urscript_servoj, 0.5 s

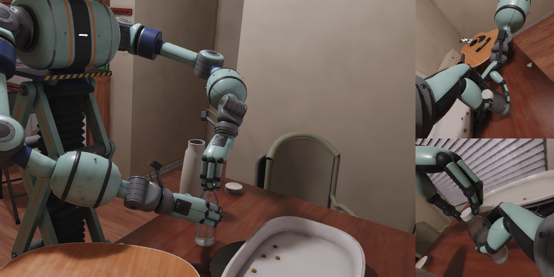R joints 43 28 -74 74 -88 5 -151, 600 9 839, 0 87 -49, 100 1 1, 48, tips 15 15 124, 21 76 125, 4 78 125, -13 76 121. L joints 78 23 -97 73 105 -43 -39, 598 12 916, 1 -1 -100, -21 98 -1, 23, tips 19 -28 124, 20 -67 126, 4 -65 125, -12 -60 122. Torso joints 481. Camera 1022 -782 1306, -47 84 -28, 86 51 9
servoj([0.7482, 0.4845, -1.2869, 1.2837, -1.5293, 0.0827, -2.6375]) # right
rq_move(128) # right
set_thumb([0.015, 0.015, 0.124]) # right
set_index([0.021, 0.076, 0.125]) # right
set_middle([0.004, 0.078, 0.125]) # right
set_ring([-0.013, 0.076, 0.121]) # right
servoj([1.3596, 0.4040, -1.6885, 1.2707, 1.8330, -0.7571, -0.6838]) # left
rq_move(194) # left
set_thumb([0.019, -0.028, 0.124]) # left
set_index([0.020, -0.067, 0.126]) # left
set_middle([0.004, -0.065, 0.125]) # left
set_ring([-0.012, -0.060, 0.122]) # left
set_torso([0.481])

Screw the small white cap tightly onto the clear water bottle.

servoj([0.7421, 0.4808, -1.2724, 1.2795, -1.5110, 0.0957, -2.6670]) # right
rq_move(168) # right
set_thumb([0.016, 0.048, 0.115]) # right
set_index([0.021, 0.058, 0.122]) # right
set_middle([0.004, 0.068, 0.123]) # right
set_ring([-0.012, 0.072, 0.121]) # right
servoj([1.3187, 0.3372, -1.6044, 1.1077, 1.9732, -0.9586, -1.0804]) # left
rq_move(234) # left
set_thumb([0.012, -0.049, 0.117]) # left
set_index([0.020, -0.050, 0.121]) # left
set_middle([0.005, -0.059, 0.123]) # left
